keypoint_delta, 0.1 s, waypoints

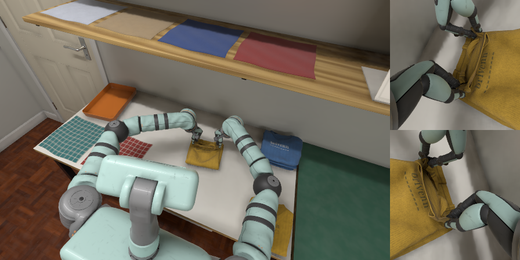R 164 798 633, 7 97 -22, -30 23 93, 0, tips 13 31 106, 18 42 106, 4 44 106. L 38 798 649, -15 97 -17, -65 -23 -73, 0, tips 13 -31 105, 18 -42 105, 4 -39 103. Base. Camera 1641, 4 74 67, 100 -5 0

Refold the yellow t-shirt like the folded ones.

R501510499498500502498500502t506544472i496472483m500485491 L500510499500500502500500502t506459474i495529482m501510494 B500500500
